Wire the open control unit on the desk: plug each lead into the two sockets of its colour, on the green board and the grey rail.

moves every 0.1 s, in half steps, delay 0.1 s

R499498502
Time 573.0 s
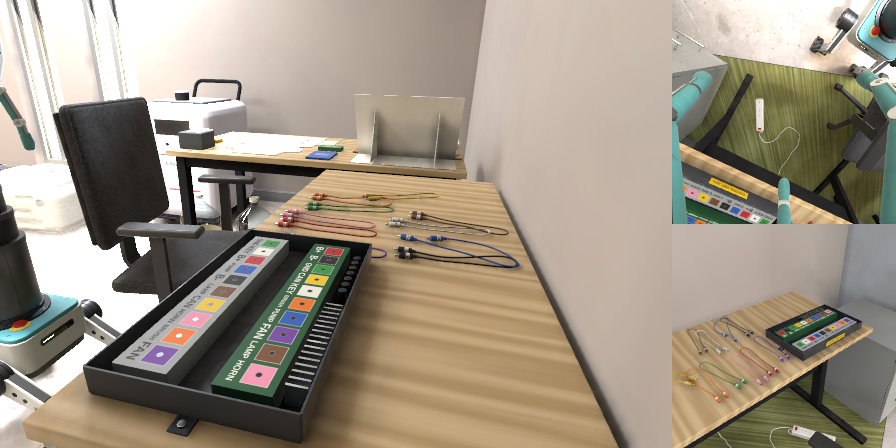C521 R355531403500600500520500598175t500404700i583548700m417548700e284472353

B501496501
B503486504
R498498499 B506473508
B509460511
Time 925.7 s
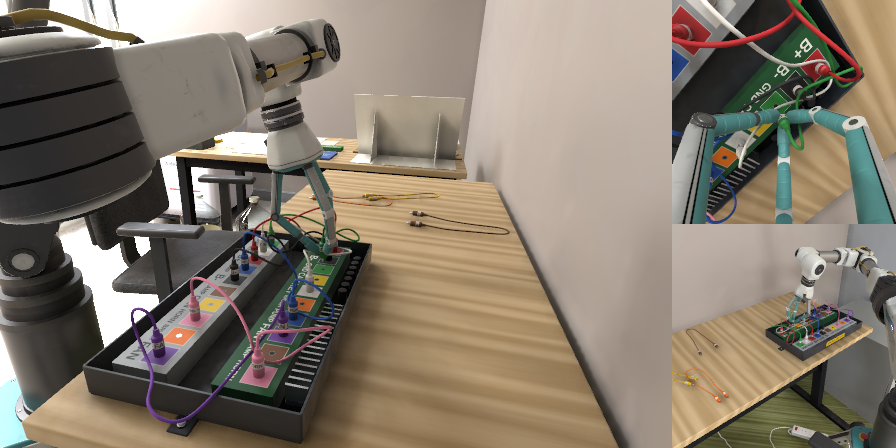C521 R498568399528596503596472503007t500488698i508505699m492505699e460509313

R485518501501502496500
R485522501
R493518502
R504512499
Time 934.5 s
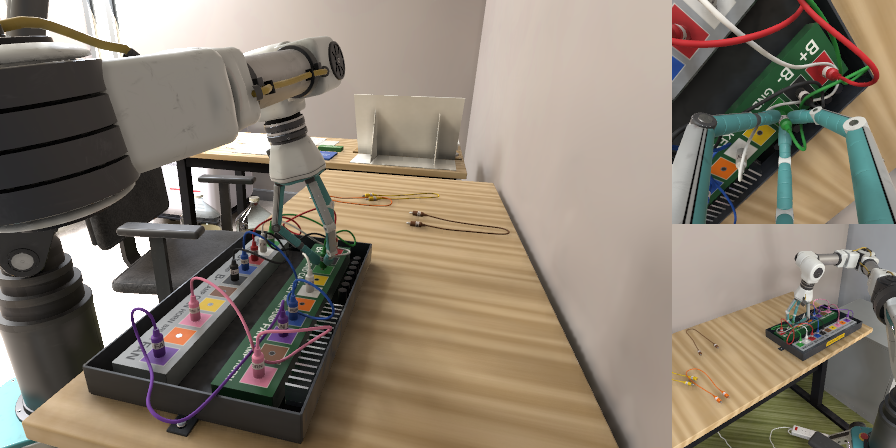C521 R498573399526596505597474502007t500489697i507506699m492506698e458510311

R502504501t500500501i498497498m502498498
Rt500494502i507502501m493503501
R501502503t500493502i508503501m492503501
R503496503499500508500t500494501i508503501m492503501
R505488504497500516500t500498500i506502500m497501500
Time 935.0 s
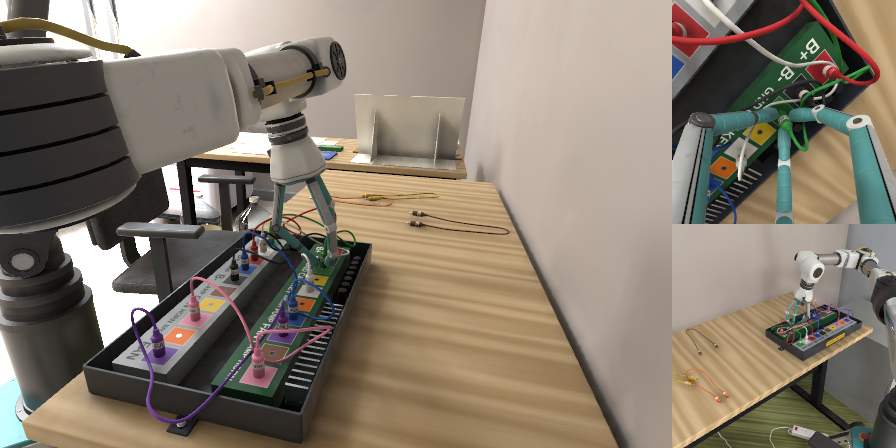C521 R499573399525597505597475502018t500484699i512508699m487508699e458510311

R507480505495500526500i505501500
R509474505493500532500i502501500m501500500
R507474505493500532500
R506480506495500526500i499500500
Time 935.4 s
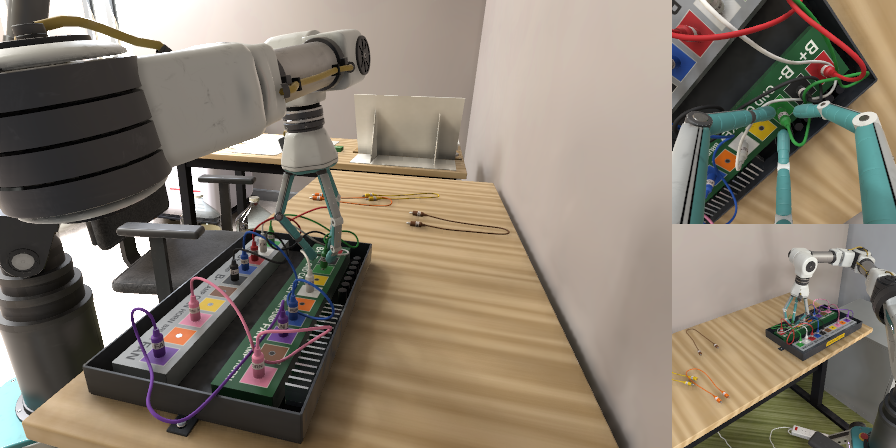C521 R499570399512599502599488503025t500482699i518509699m484509699e463510315

R502490505497500516500
Ri498499500
hold
hold
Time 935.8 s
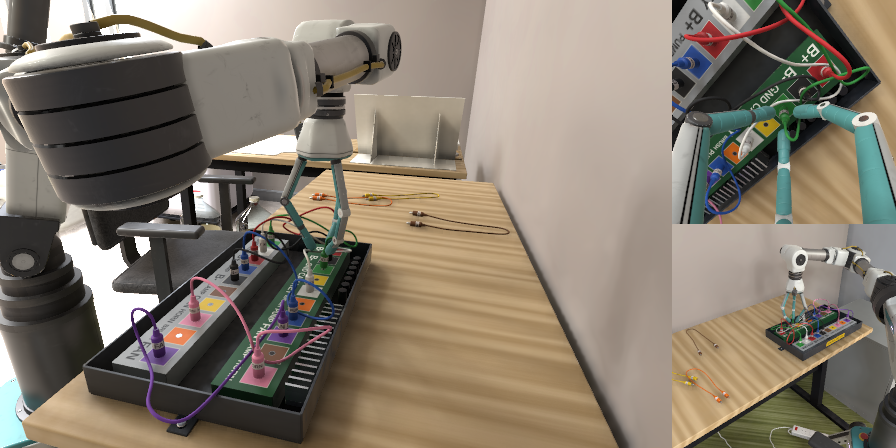C521 R498567399500600500600500503024t500482699i517509699m484509699e468509319

R504504499
R507506498t500503500i498499500m502499500
Rt500505500i496498500m504498500
Rt500505500
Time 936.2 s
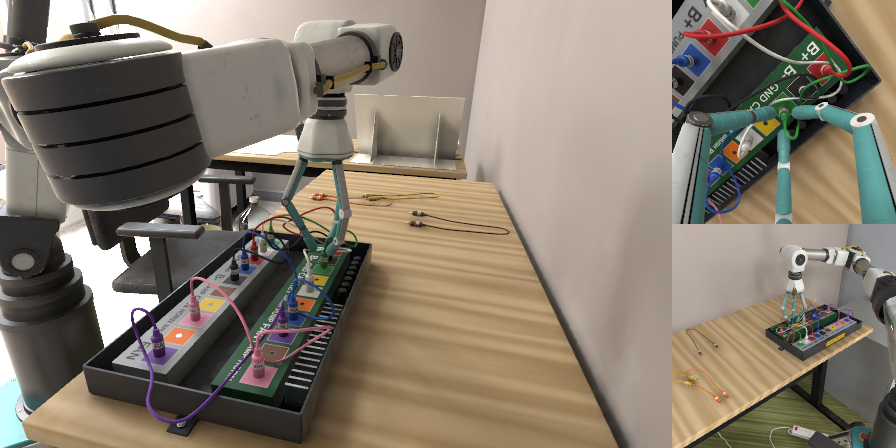C521 R499567398500600500600500503020t500484699i515508699m485508699e467509319

Rt500505500i496498500m504498500
Rt500504500i496498500m504498500
Rt500503500i496498500m504498500
Rt500503499i496498499m504498499
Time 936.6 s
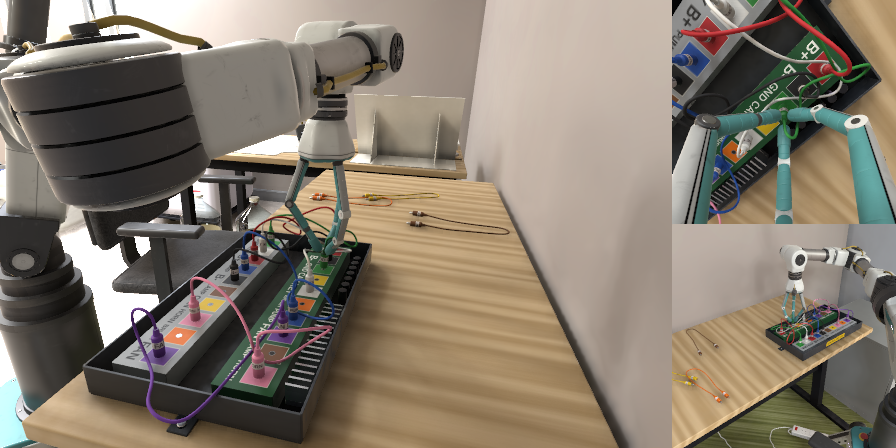C521 R499567398500600500600500503008t500490699i509505699m490506699e467509319

Rt500508498i492495497m508495497
Rt500501500i499499500m501499500
Rt500504499i495497498m506497498
Rt500508497i489494496m511493496
Rt500508497i490494496m510494496
Rt500505498i493496497m507496497
Rt500504499i495497498m505497498
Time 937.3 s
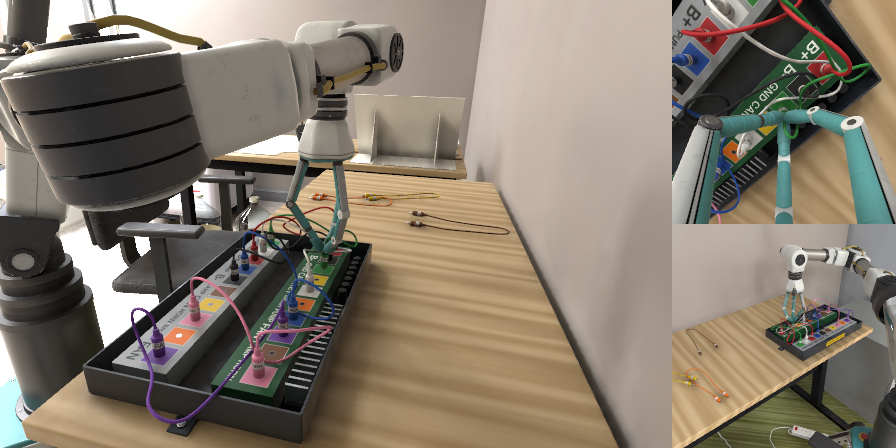C521 R499567398500600500600500503002t500493699i507504699m493504699e467509319

R501504503t500502499i496498499m504498499
R499506502i497498499m503498499
R497508503i498499499m502498499
R494510504t500502500i497498499m503498499
R496512505t500505499i494496498m507496498
R497514503t500508498i490494496m511494496
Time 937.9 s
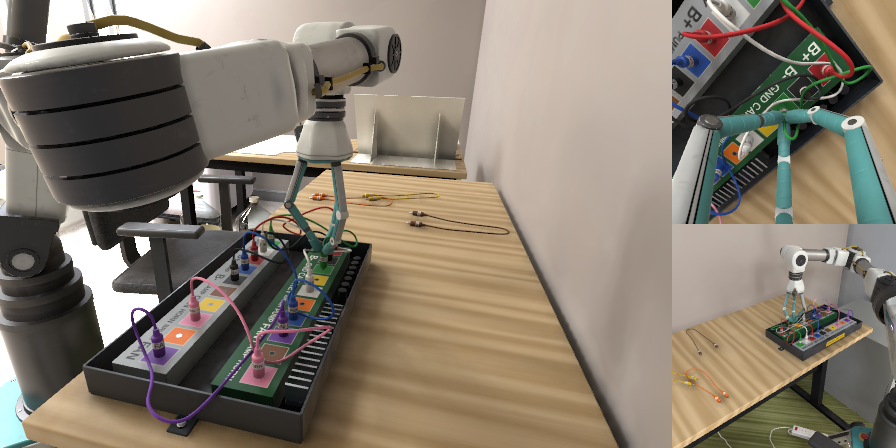C521 R498568399500600500600500503003t500493699i507504699m493504699e467509318

R499516504t500507498i491495497m509495497
R499518502t500504499i494496498m507496498
R501520503t500503499i495497499m505497498
R502522501t500502499i496498499m504498498
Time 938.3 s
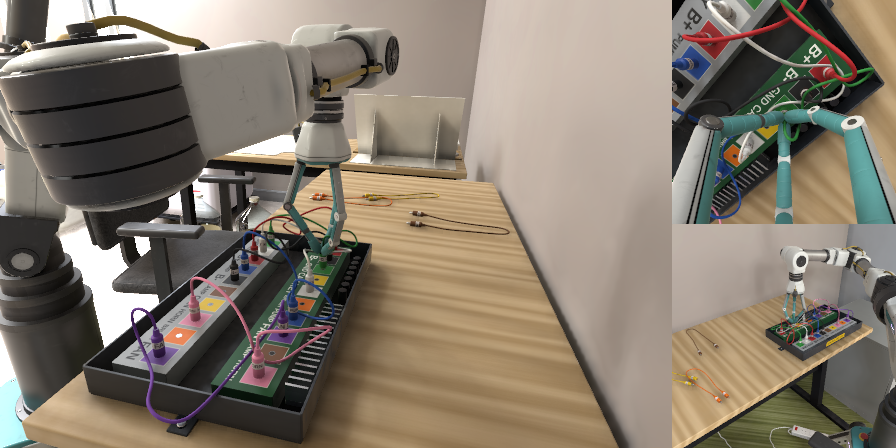C521 R498568399500600500600500503002t500493699i507503699m493504699e467509318

R502520501t500501499i497499499m503498499
R500522500i496499499m504498499
R502522501t500506499i492496498m509495498
R502524501
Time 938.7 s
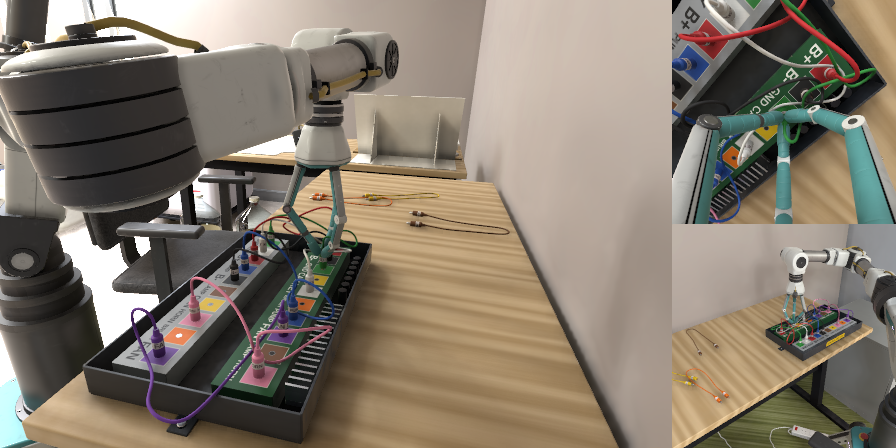C521 R498569399500600500600500503003t500493698i507503698m492504698e467510318

R502524501i491496497
R500522500
R502526501
R502528501
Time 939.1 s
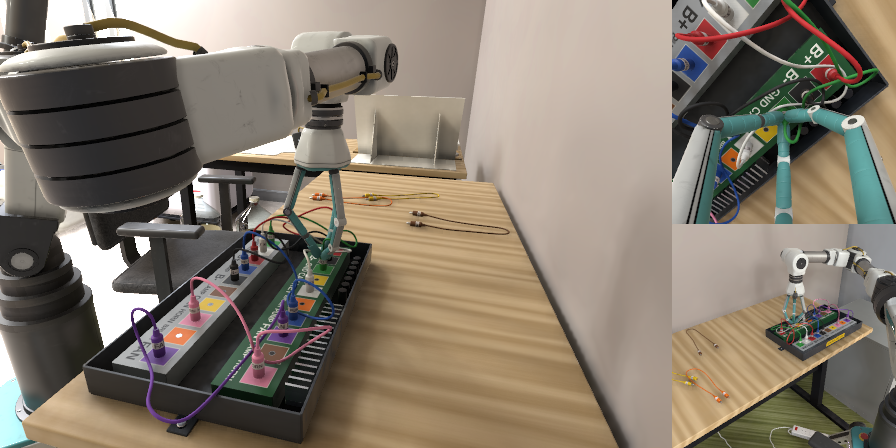C521 R498570399501600500600499503003t500494699i507503698m492504699e467510318

R502530501t500505498i492496498
hold
R502530501
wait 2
R502532501
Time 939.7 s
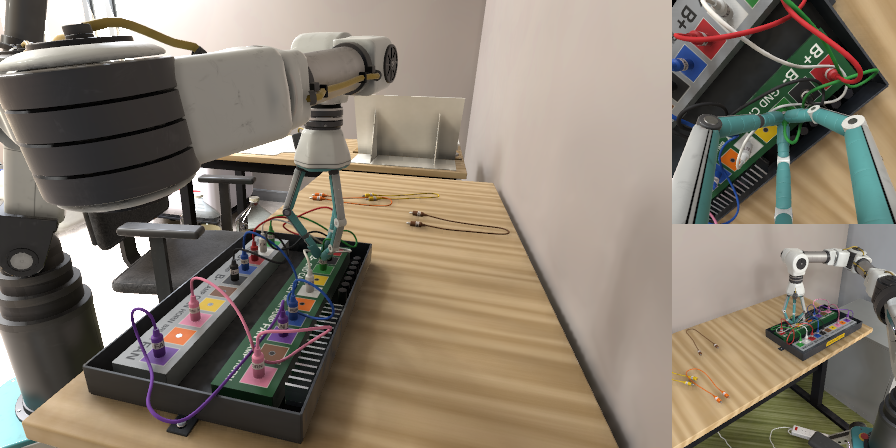C521 R498571399501600500600499503003t500493698i507503698m492504698e467510318

R502536501
hold
R500532500
R502518501t500502500i496499499m505498499
R501504503t500495501i503503501m498502501
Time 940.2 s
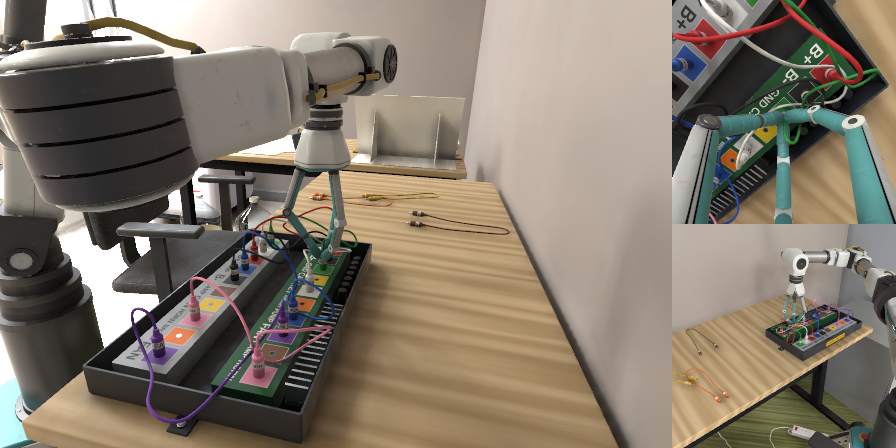C521 R498571399501600500600499503003t500493698i507503698m492504698e467510318

R501500503t500490501i507505501m493505501
R501498503t500490502i508506502m493505502
R499490502t500494501m494504501
R501478504500502500500m498501500e489486490
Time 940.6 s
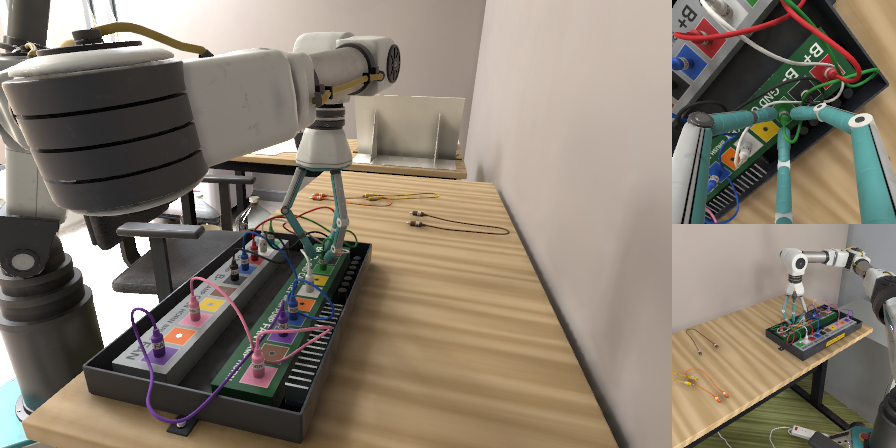C521 R498570399500600500600500503021t500483700i515508699m486508700e467510318

R504462512500506500500i500500499
R514448522500514500500t500502499i498499499m501499499
R529442544500530500500t500501500i499499500m501499500
R547448567500548500500t500502500i499499500m502499500
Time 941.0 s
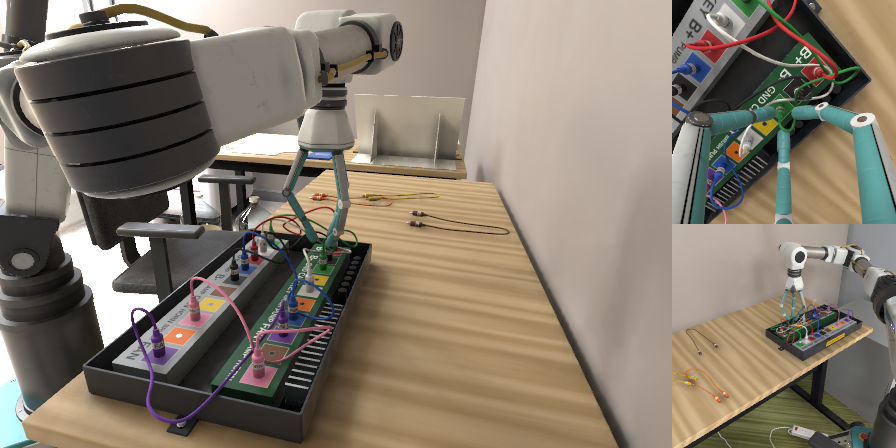C521 R500562401500600500600500497021t500483699i515508699m485508699e469507320

R563464592498564499500t500503499i497498499m504498499
R574484609497578501500t500508498i491495497m509495497e572476591
R581502619500586500500t500501500i499500500m501500500e569476600
R584510624500590500500t500503499i497498499m504498499e561478604
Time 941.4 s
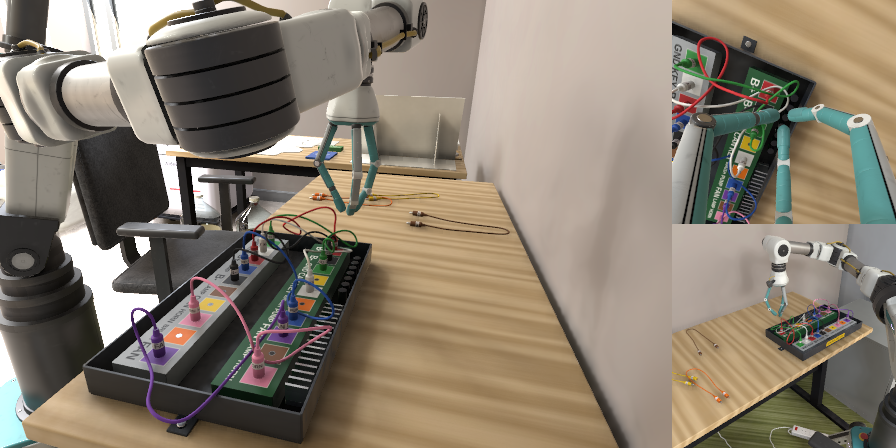C521 R511556417499600499590500457008t500489698i509505697m491505697e482504335

R586514625501590498500t500498501i503502502m497502502
R586518625501592498500t500502500i498499500m502499500
R587520626501592498500t500499502i501501502m499501502
R587518626501590498500t500501500i498499500m502499500
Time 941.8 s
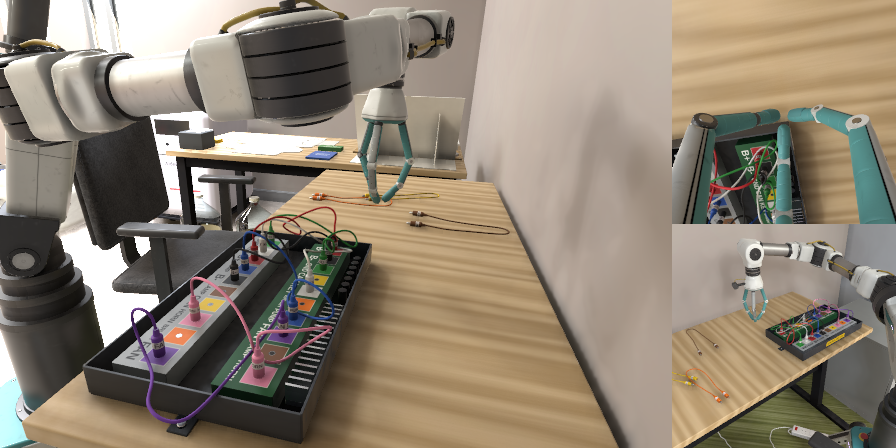C521 R526558439499600500552500415009t500489699i510506698m491505699e493500357

R582520622501588498500t500506498i493496497m508496497
R579522614499584496500t500501500i499499500m501499500
R571524601499574496500t500503499i496498499m504498499
R560522584501562496500t500498501i502502502m497502502
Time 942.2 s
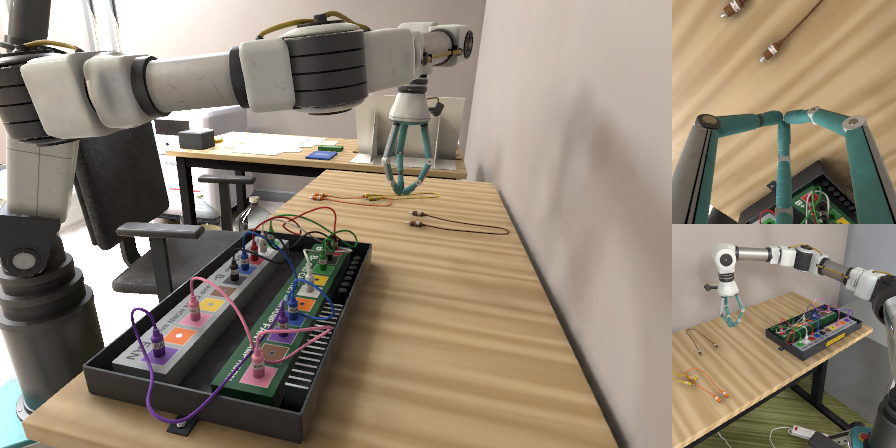C521 R541561461499600499501499400003t500491699i507504698m494504698e499500382

R543520559501544498500i502501501
R527516537501528498500
R515510518
R507506509
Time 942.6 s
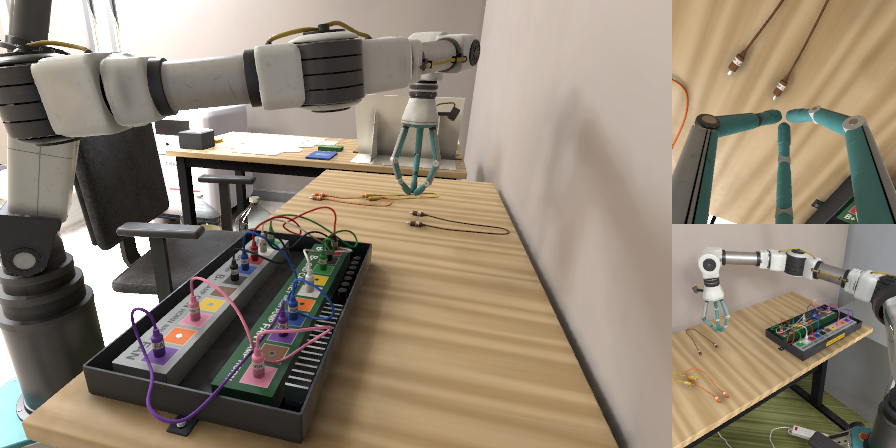C521 R548563471499600500474500403006t500490699i508505699m492505700e500501398

hold
hold
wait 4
R504502501
hold
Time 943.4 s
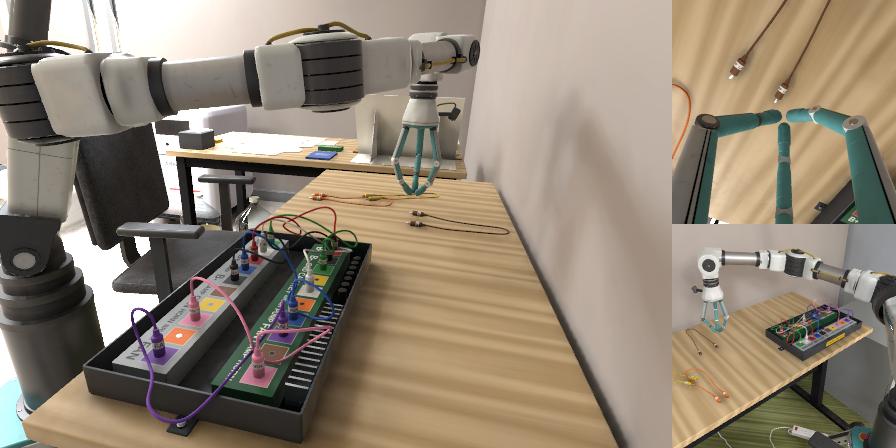C521 R549564471500600500474500403007t500490699i509505699m492505700e500501399

hold
hold
R502512505500502500500
R504520506
R508536507
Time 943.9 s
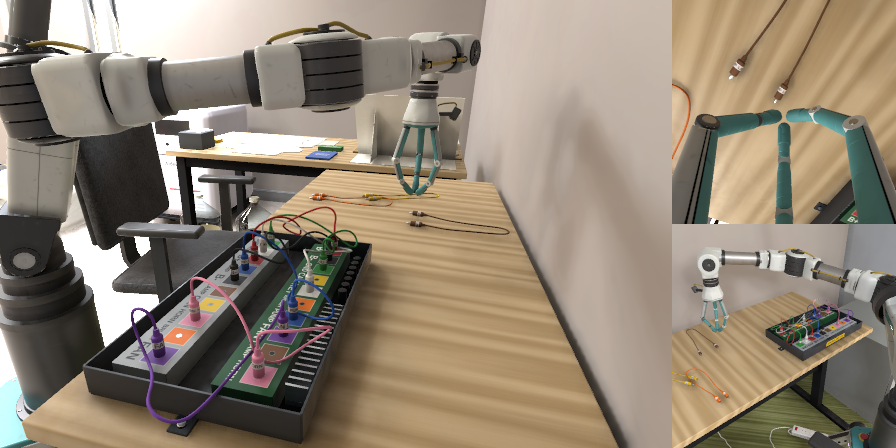C521 R549564471500600500474500404007t500490699i509505699m492505700e500501399

R510550508500502500500
R512562508
R512564508499502502500
R510558508
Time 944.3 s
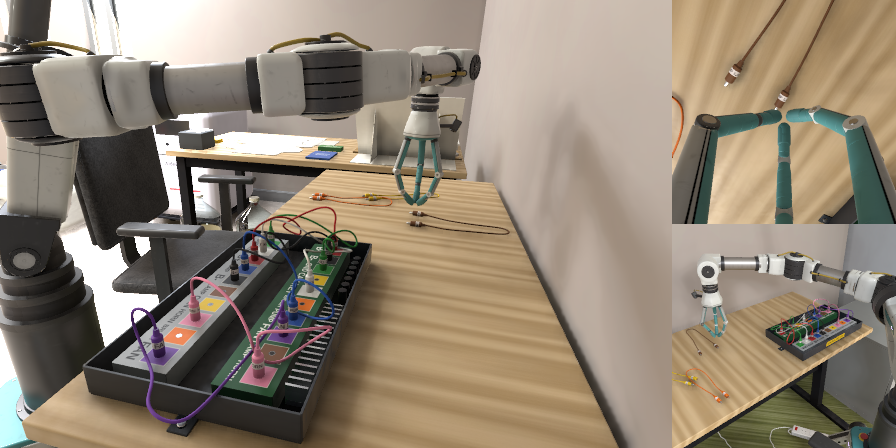C521 R550571472500600500472500404007t500490699i509505699m492505700e500505401

R506552506500502500500
R505542504
R501534503
R501522503
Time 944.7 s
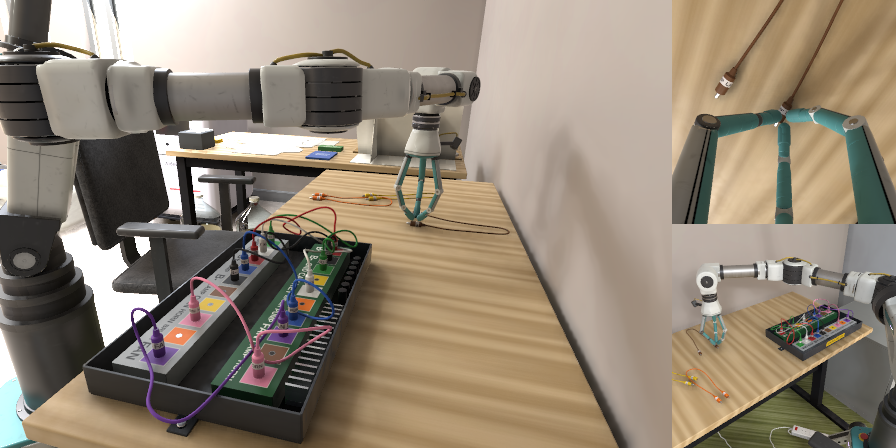C521 R551580473500600500471500404007t500490699i509505699m492505700e500510402

R499516504
R494512504m499499500
R485512505t500500501
R467510510
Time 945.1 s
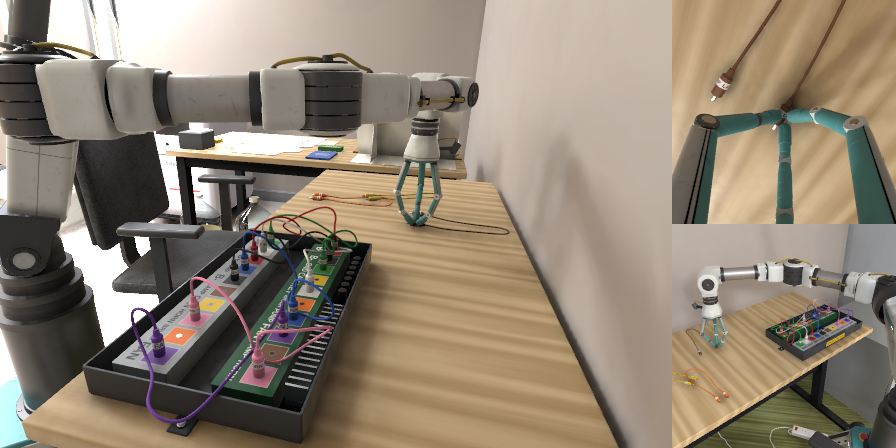C521 R551582473500600500471501404008t500490699i509506699m492506700e500511402

R451508513e504492472
R442506516i499498500
R436506518
R436506520t500503499
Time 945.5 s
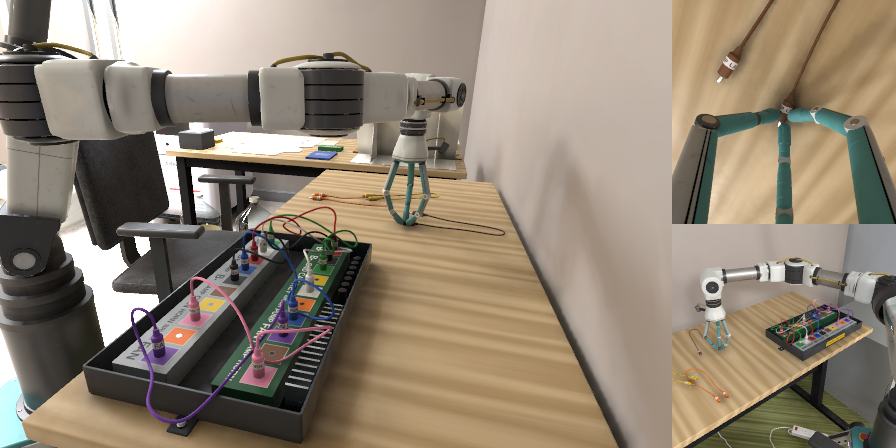C521 R544583475500600500471500404010t500488700i510506700m491506700e500510399

R434506519m499498500
R434506519t500504499i499497500
R434506519i498497500
R434506519t500504499
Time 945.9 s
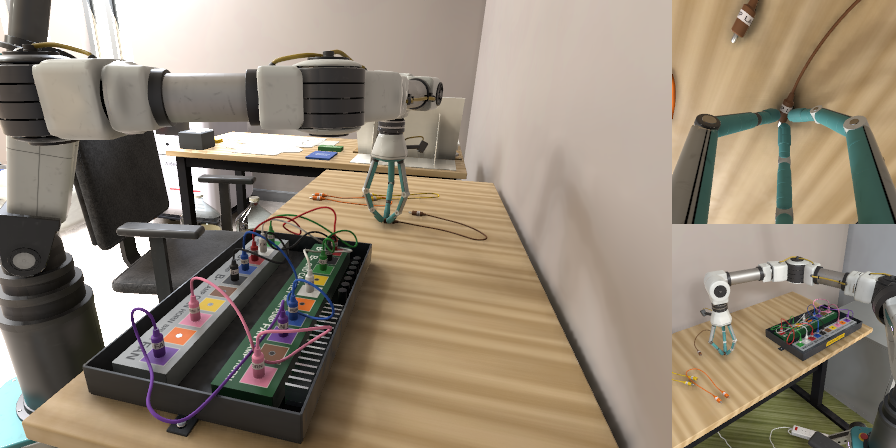C521 R532583478501600500471501404009t500488700i510506700m491506700e500510396

R434506519
R435506517i498496499
R435506517t500505498
R436506518i498496498
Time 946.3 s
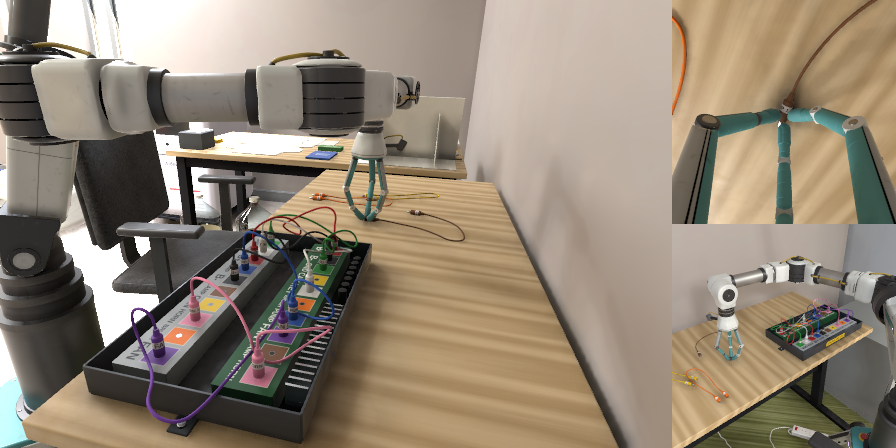C521 R521583481501600500471501404009t500489700i509506700m491506700e500509395

R441506518m500497499
R452506515
R466504512i497495498
R481496506499498502500t500505499
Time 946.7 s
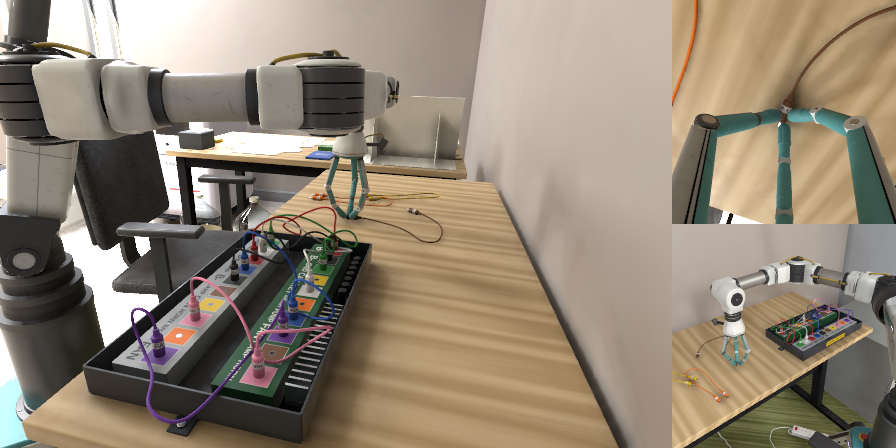C521 R511583483500600500471500404009t500489699i509506700m491506699e500509396

R495486502499494504500
R506476500501482509500t500506499
R514472496505470515500t500501499i500498500m499500500
R523476493509454522500t500496500i502502501m499502500
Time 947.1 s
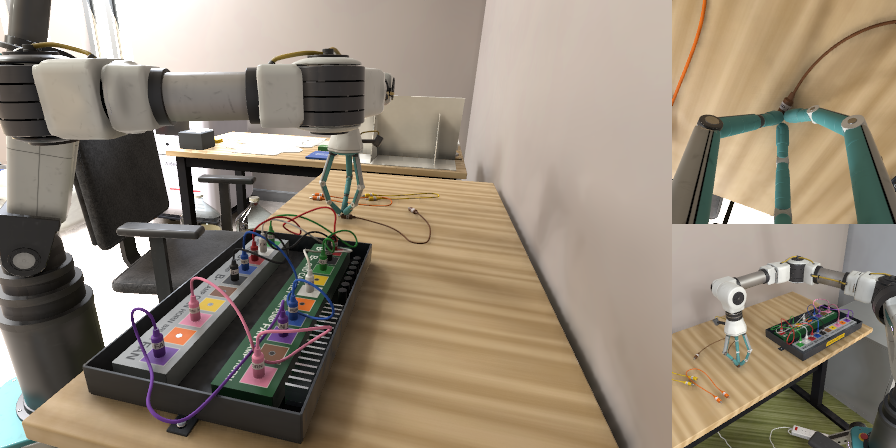C521 R508580484498600500476500403003t500493699i507502698m491503699e500509396

R529482491514440528500t500495501i503504501m499503501
R531488490521430531500t500495501i503504501m499503501
R534494488525426532500t500496501i503503501m498502501
R534498487530426530500i502501500m498501500
